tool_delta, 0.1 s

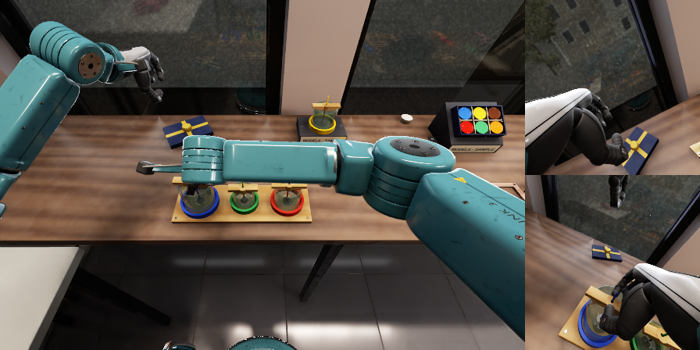R -162 446 338, -35 94 -3, 5 5 100, 8, tips 17 30 107, 18 63 108, 6 45 63. L -241 317 522, 23 93 28, 11 26 -96, 19, tips 17 -23 106, 17 -71 108, 6 -44 74. Base. Head 0 51. Camera 1394, 0 78 63, 100 0 0

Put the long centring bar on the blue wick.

R500500500500500500492t500503498i501495498m500500500 Lt500500500i500500500m500500500 B500500500
